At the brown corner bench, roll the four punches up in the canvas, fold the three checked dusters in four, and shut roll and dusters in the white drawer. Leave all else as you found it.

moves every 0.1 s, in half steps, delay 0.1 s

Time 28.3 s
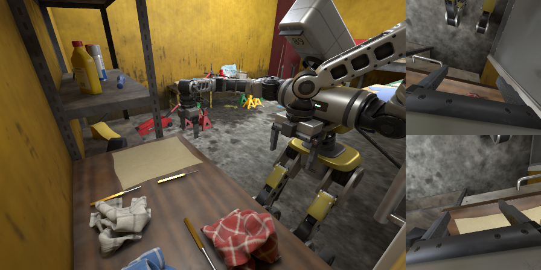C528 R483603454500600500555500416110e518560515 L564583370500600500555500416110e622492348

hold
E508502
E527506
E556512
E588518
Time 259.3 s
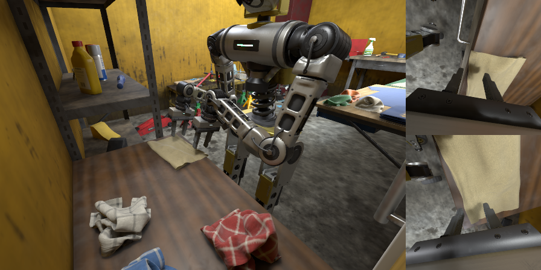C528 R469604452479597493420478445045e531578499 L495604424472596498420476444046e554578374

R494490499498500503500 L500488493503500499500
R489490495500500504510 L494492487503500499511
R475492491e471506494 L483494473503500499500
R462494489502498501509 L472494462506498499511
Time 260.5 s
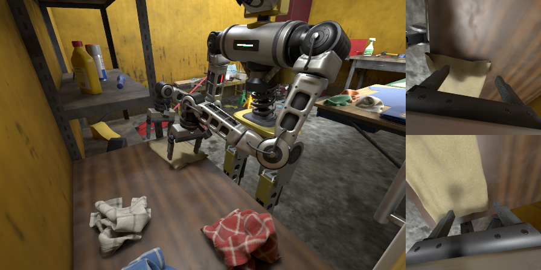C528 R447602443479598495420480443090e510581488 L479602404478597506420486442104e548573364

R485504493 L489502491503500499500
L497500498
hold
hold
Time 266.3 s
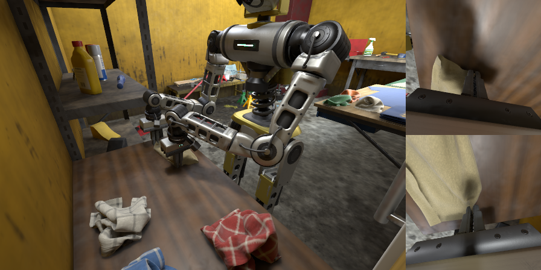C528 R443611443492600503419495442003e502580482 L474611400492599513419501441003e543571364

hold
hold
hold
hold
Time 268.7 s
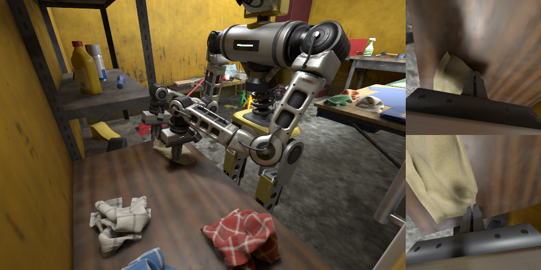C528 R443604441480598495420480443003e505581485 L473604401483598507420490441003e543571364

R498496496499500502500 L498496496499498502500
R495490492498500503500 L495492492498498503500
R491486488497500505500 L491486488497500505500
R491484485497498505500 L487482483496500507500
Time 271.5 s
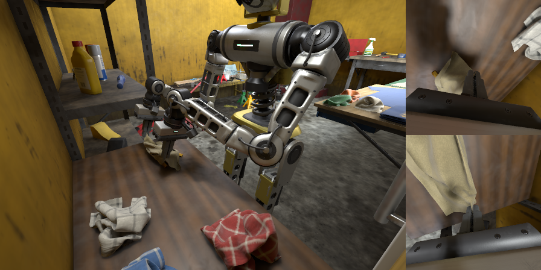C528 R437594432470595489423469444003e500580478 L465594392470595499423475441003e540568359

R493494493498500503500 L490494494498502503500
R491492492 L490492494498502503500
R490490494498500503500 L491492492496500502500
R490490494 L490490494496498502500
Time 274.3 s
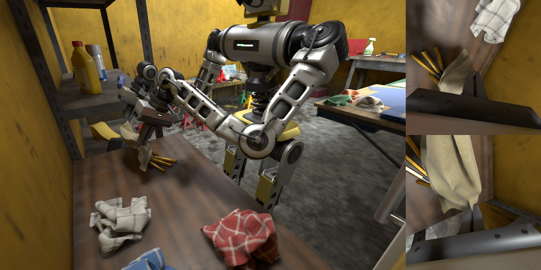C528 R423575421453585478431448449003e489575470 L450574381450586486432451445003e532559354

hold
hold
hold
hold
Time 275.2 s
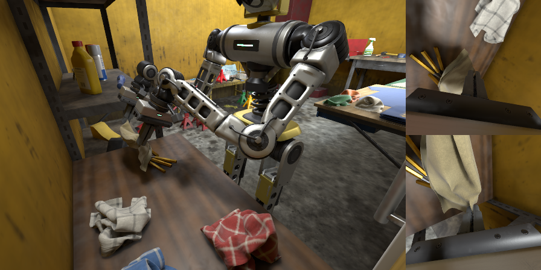C528 R423574421453585478431448449003e489575470 L450574381450586486432451445003e532559354

R490516494 L488516493499502502500
R483524490497500501500 L482524487498502503500
R476528485 L477530484497502505500
R474532484497502501500 L474532482499502506500
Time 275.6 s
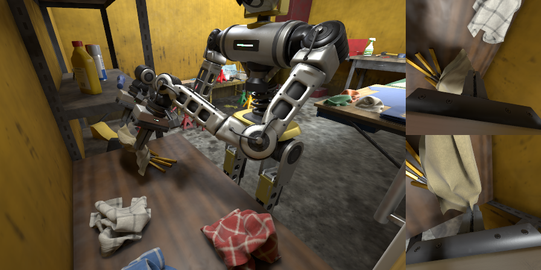C528 R420578419453585477431448449003e489575470 L447578379449585485432450446003e533560354

R476530483496502500500 L474532482499504506500
R476530483 L474530482
R473530483496500502500 L474528482500502504500
R471528482496502502500 L472528480499502506500
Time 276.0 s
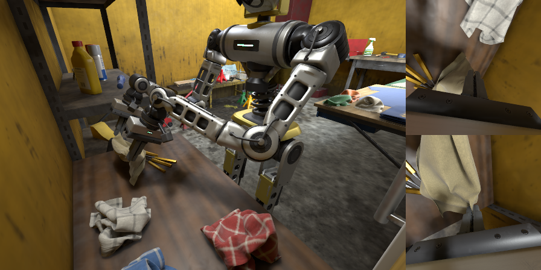C528 R415585415453585475431447451003e489575468 L441586374446583486433447448003e534560353

R473528483 L473528479499502506500
R471526482497500501500 L472528480499502506500
R471526482496500502500e488494497 L470526479499502506500
R471526482496500502500 L470526479499502506500
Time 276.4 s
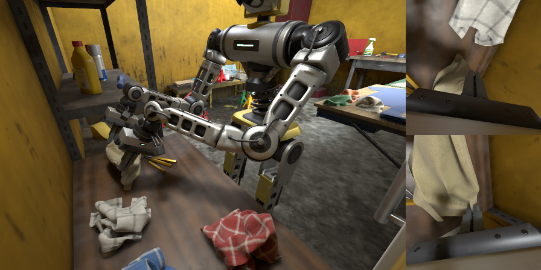C528 R408592411452584474431446453003e487574466 L435592370442580486434444450003e534560353

R468526483498500503500 L470526479500500507500
R468526480496500502500 L470526479500500507500
R468524480496500502500 L471524478499500506500
R469522481498500503500 L469522478499500506500
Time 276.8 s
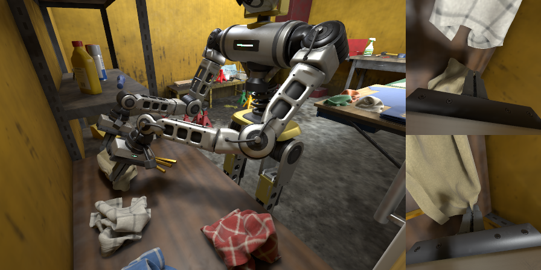C528 R400598406451582472431443454003e483572464 L428598365438577486437440450003e531559355

R468522480498498503500 L469522478500500507500
R467522477496498502500 L469522478500500507500
R467518477495500504500 L467520477499502506500
R466518479 L466518479498502508500
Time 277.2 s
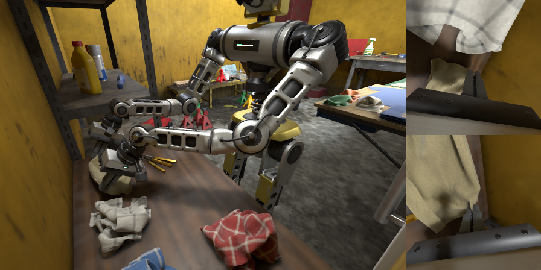C528 R394603402449581470433441455003e480569461 L421603361435574486439438450003e529558356

R468516480498500503500 L466516479498500508500
R474512482498500503500 L471512482499498506500
R481508486498500503500 L480506487
R490502494 L491504492499500502500
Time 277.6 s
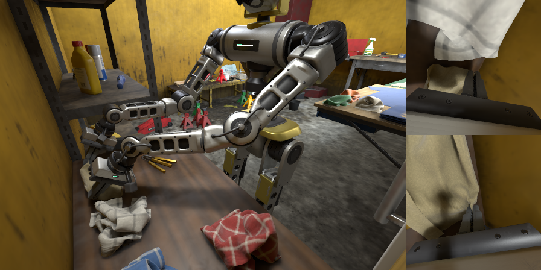C528 R387606398447579469434439456003e476565456 L414606356431571485443434451003e524554360

hold
R500500500
hold
R500500500500500500516
R502498501
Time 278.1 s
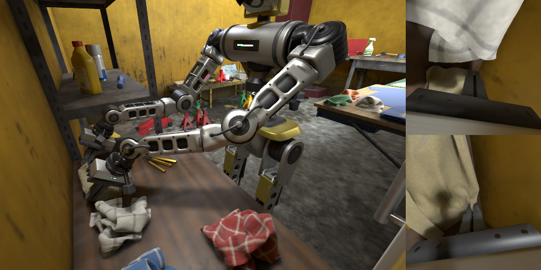C528 R387606398447579469435439456003e475564456 L414606356431571485443434452003e522553361

R505492503501500498515
R521472511504502493500
R540452520510502487496
R554462524513500480500
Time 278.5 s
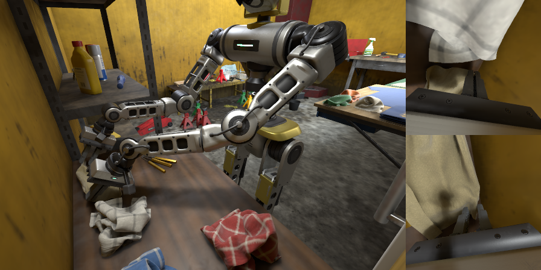C528 R389603399449580470433441455021e476565456 L414606356431571485443434452003e522553361

R562484524514500473491
R570500524514500469500e504504505
R572508523514500469496
R568518523517500468500
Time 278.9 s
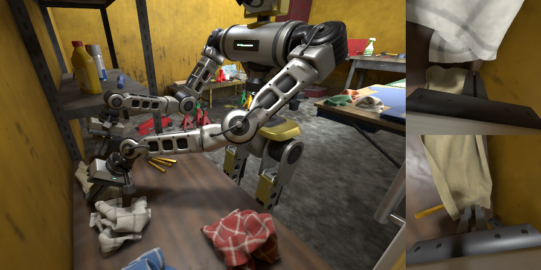C528 R404598405466592480423461450002e478567458 L414606356431571485443434452003e522553361

R560526521519500469495
R544528516516500474500
R530526512512500481500
R515516507
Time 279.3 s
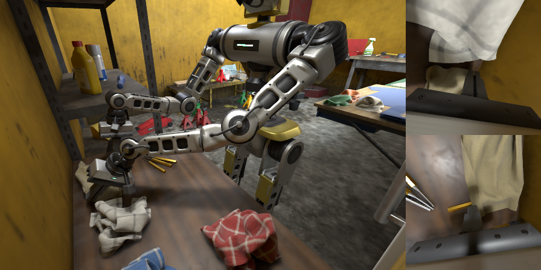C528 R415604409485599491417483447000e479567456 L414606356431571485443434452003e522553361

R504506500502500497500
hold
hold
R502508501
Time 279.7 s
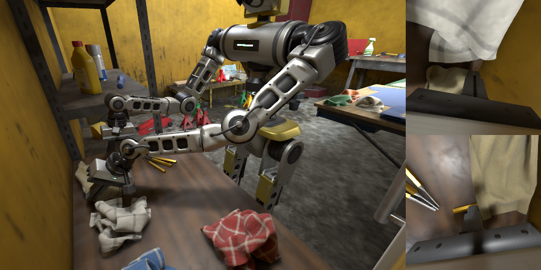C528 R416605409488599493417486446000e479566456 L414606356431571485443434452003e522553361

R503516502
R503514502
hold
hold
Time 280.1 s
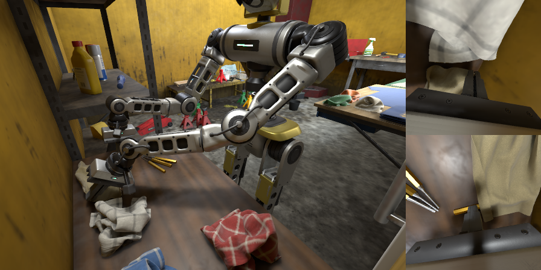C528 R417607409488599493417486446000e480567456 L414606356431571485443434452003e522553361

hold
hold
R500502500
R500504500
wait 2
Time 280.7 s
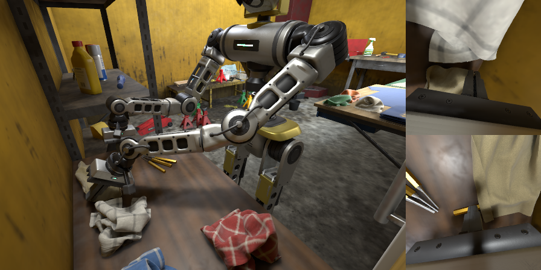C528 R417608409488599493417486446000e480567456 L414606356431571485443434452003e522553361

R500502500
R498504499
hold
R501502503
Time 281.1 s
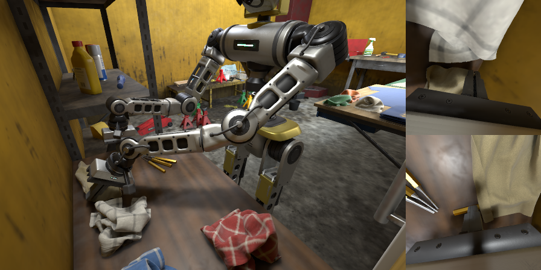C528 R417608409488599493417486446000e480567456 L414606356431571485443434452003e522553361

R506504506
R510504511
R513506513
R514506516
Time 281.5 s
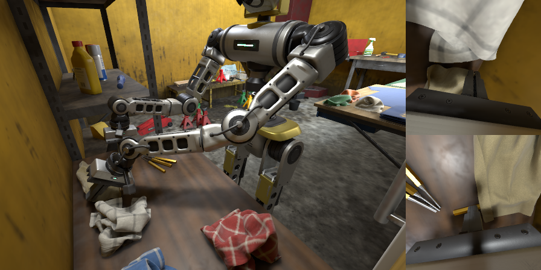C528 R418608410488599493417486446000e481568457 L414606356431571485443434452003e522553361

R518506520
R523508524
R525510525
R525510527
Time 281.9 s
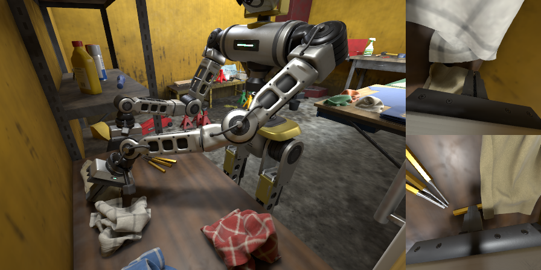C528 R422608414488599492417485446000e484571460 L414606356431571485443434452003e522553361

R527510528
R528510527
R528510527
R527510528
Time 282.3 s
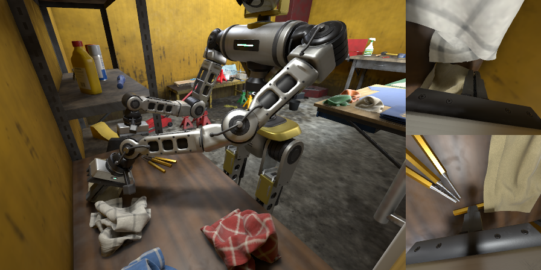C528 R428608420487599492417485446000e490575466 L414606356431571485443434452003e522553361

R525510527
R525510525
R523510524
R521510523
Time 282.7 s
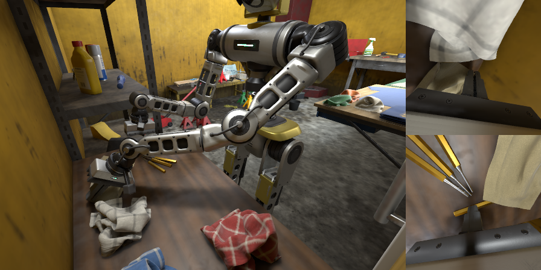C528 R432608424487599492417485446000e493577469 L414606356431571485443434452003e522553361

R520510521
R514510516
R507508507
hold
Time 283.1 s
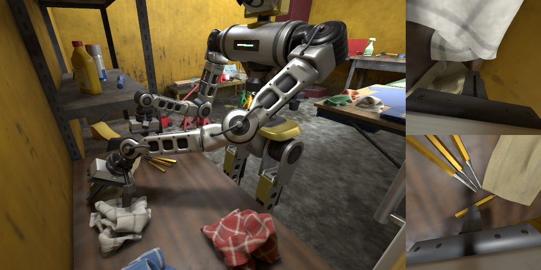C528 R435608427488599492417485446000e497578472 L414606356431571485443434452003e522553361

R502508504
hold
hold
hold
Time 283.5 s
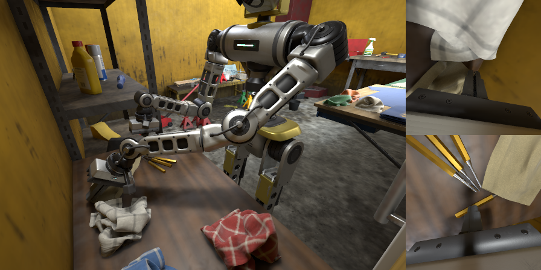C528 R435608428488599492417485446000e497578472 L414606356431571485443434452003e522553361

hold
R506508506
R511506509
R515506514
R516506517
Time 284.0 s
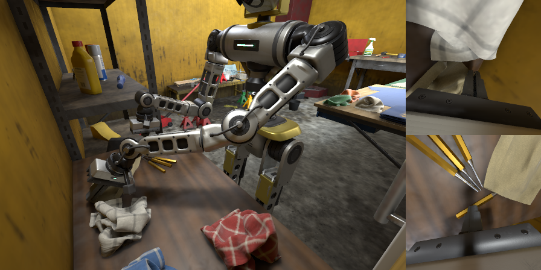C528 R436608428488599492417486446000e497579472 L414606356431571485443434452003e522553361

R517508518
R519508519
R522508521
R521508523
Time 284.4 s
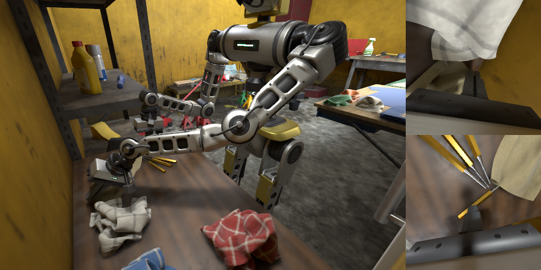C528 R440608432488599492417485446000e502580476 L414606356431571485443434452003e522553361

R523510524
R523510524
R523510524
R520510521
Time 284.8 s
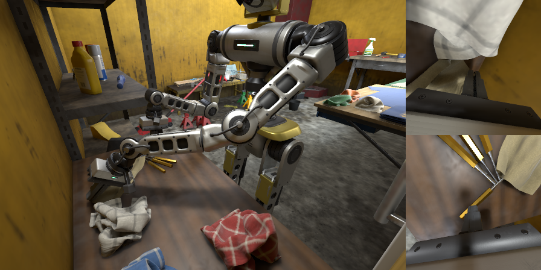C528 R445608435487599491417485446000e506581479 L414606357431571486442434452003e522553361

R515510518
hold
hold
hold
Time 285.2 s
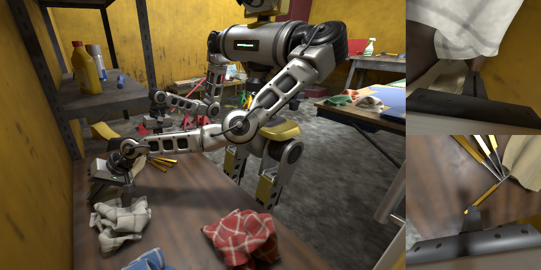C528 R446608437487599491417484446000e508581481 L414606356431571486442434452003e522553361

R505512508
R503514507
R503516507
R503518507
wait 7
L498500492
L498500487
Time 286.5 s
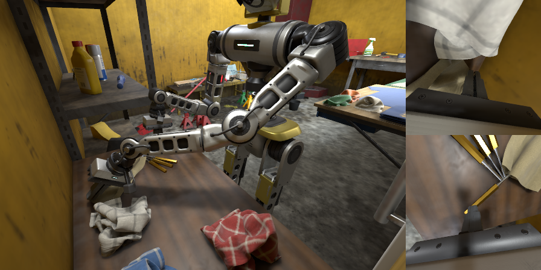C528 R446608437487599492417485446000e508581481 L414606356431571486442434452003e522553361

L499498483
L497498482
L497498482
L496498479
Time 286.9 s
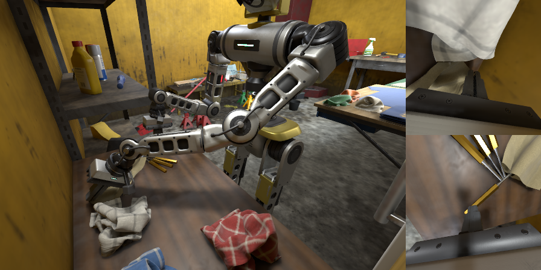C528 R446608437487599492417485446000e508581481 L414606355431571486442434452003e523553360

L498498477
L499498476
L499500476
L498500477
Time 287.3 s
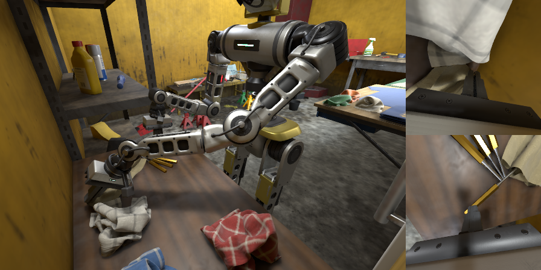C528 R446608437487599492417485446000e508581480 L414605353431571486442434452003e523552359

L497498475
L497498475
L499500476
hold
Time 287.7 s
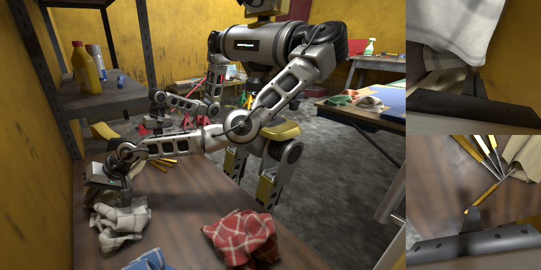C528 R446608437487599491417484446000e508581480 L414605351431571487442434452003e523552358

hold
hold
R504520509
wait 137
R504522509
R504526509
R502528508
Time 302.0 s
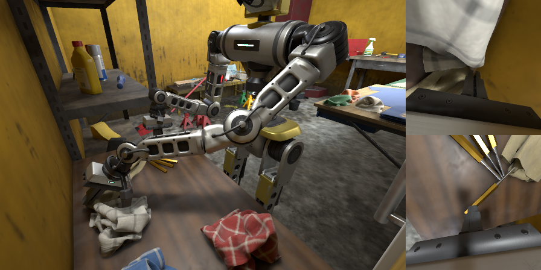C528 R446608437487599491417484446000e508581480 L414605351431571487442434452003e523552358

R502530508
hold
hold
hold
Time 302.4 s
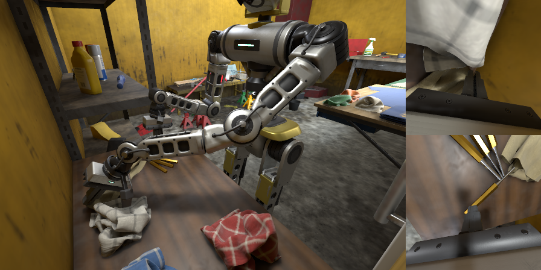C528 R446608437487599491417484446000e508581480 L414605351431571486442434452003e523552358

hold
hold
hold
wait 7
L497500482
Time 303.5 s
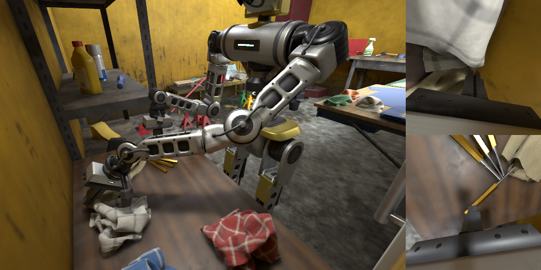C528 R446608437487599491417484446000e508581480 L414605351431571486442434452003e523552358

L496498479
L499498476
L500496474
R505530508 L500496474
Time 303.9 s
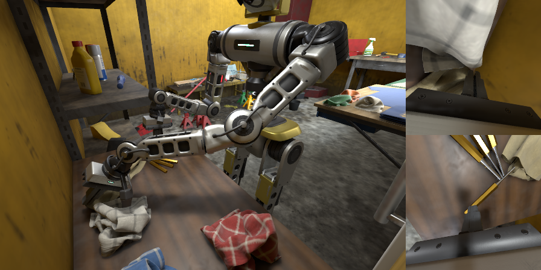C528 R446608437487599491417484446000e508581480 L415604350431571487442434452003e523552357

L500494474
L501494472
L500494469
L500496469
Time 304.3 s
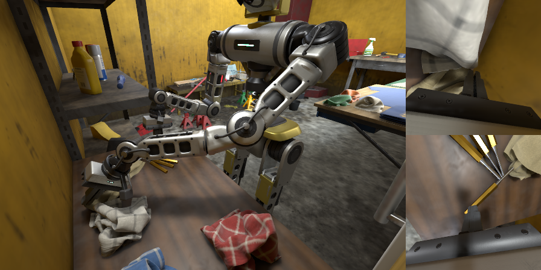C528 R446608437486599491417484446000e508581480 L415603348431571487442434452003e524552356

L500494469
L500494469
L499494467
R504530512 L499494464
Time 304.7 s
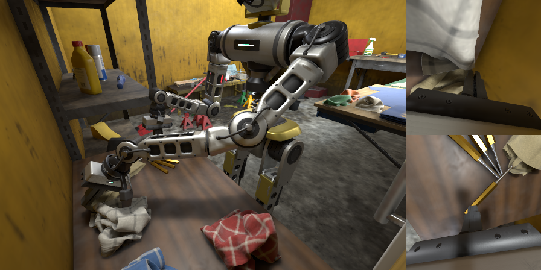C528 R446608436486599491417483446000e508581480 L416602347431571487441435452003e525552354

L499492464
L498492468
R505532515 L499492467
L500492465
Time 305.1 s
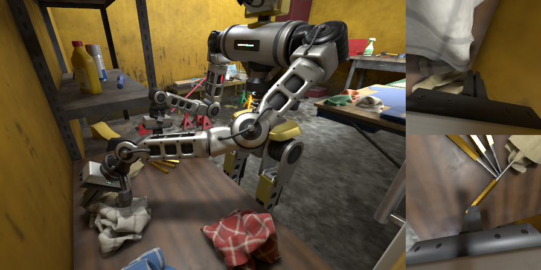C528 R446608436486598490417483446000e508581480 L417600345431571488441435452003e526552352

L500494462
L498494468
L498494477
L498496477
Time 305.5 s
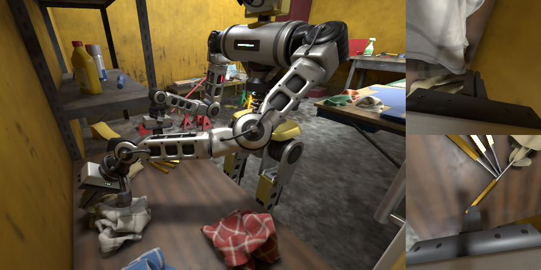C528 R446608436486599490417483446000e508581480 L417599343431571487442434452003e527552351

hold
hold
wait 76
L500496493
R505534515 L503490507
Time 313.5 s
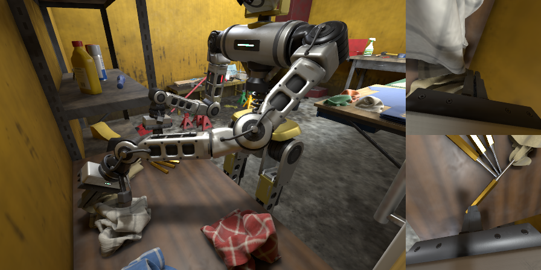C528 R446608436486599490417483446000e508581480 L418599343431571487442434452003e527552351

L510482522
R505532515503506495510 L516476538498496499500
R504522509498518496509 L527472547497496493500
R502510501493528496509 L532468550497496489500
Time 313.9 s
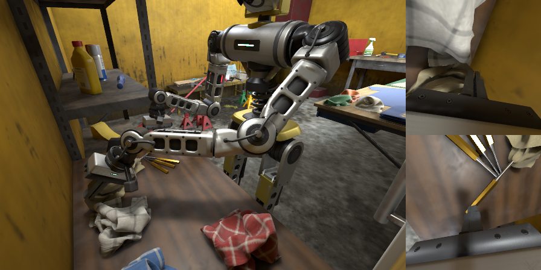C528 R446608437486599490416483449008e509581479 L421595350432571485442434452003e531556350

R497500489491532499500 L534468544497494489500
R494490482488534500509 L532474536497496489500
R493490484489534498500 L526480526499498490500
R495496485490532494504 L520484517
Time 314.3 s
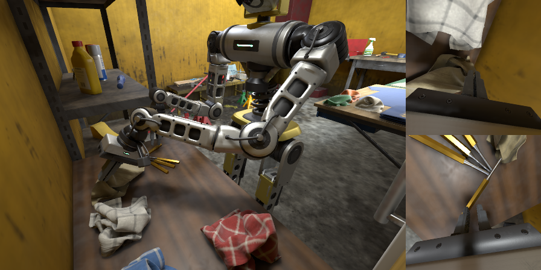C528 R445607435485598487407481469018e511582475 L428589358437576481439437451003e531557350

R495500485491532492500 L516486512500500496500
R496500488491534492503e498498485 L515490509500500496500
R496502488491534492500e493498500 L514490508500500496500
R496502488491532492503e491498504 L512492507500500496500
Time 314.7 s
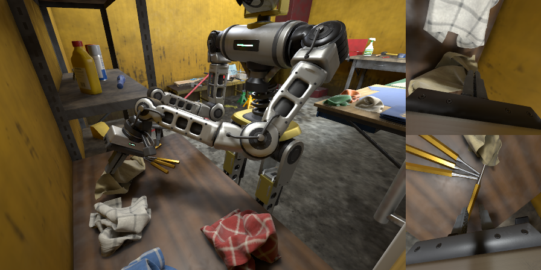C528 R444606432486598483401486498025e511581469 L432585361441578481437440451003e532557350

R496502488491532492500e492500502 L511494505500500496500
R495504490491532492503e494500499 L510494504500500496500
R494504487491532492500e500500493 L508496502
R496504488491532492500e501498491 L506496501502500497500
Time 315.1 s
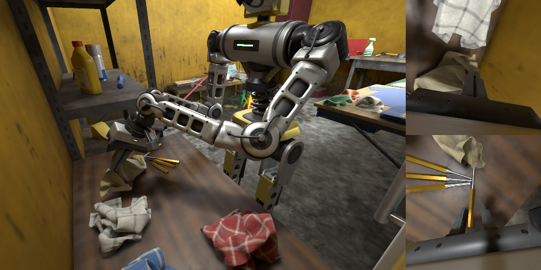C528 R443607429488597480403493523031e510581468 L434583362443580481435442450003e532556349

R496504491493526493500e499500497 L506500499
R497504493495518497500e499500502 L503500499499500497500
R498502496498510499500
R500502500 L500500500500500500500
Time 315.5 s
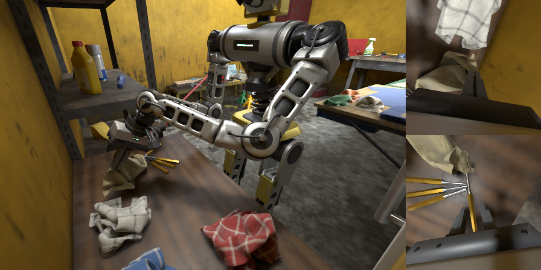C528 R442607427488597477408498540031e510581468 L435583362445581482434444450003e532556349

hold
hold
hold
hold
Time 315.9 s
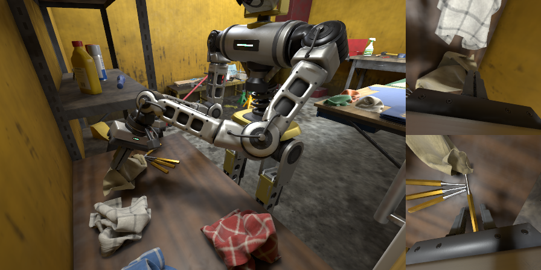C528 R442607427488597477409498541031e510581468 L435583362445581482434444450003e532556349

hold
hold
hold
hold
